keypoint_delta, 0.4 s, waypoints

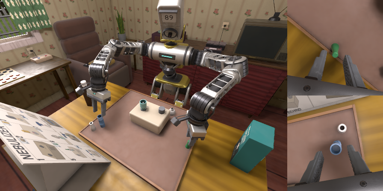R -235 466 476, -14 97 -22, -84 0 54, 48. L 185 510 341, 0 100 0, 5 0 100, 34. Base. Camera 584, -2 62 79, 100 3 0

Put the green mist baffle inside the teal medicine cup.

R500500500 L501515500 B500500500
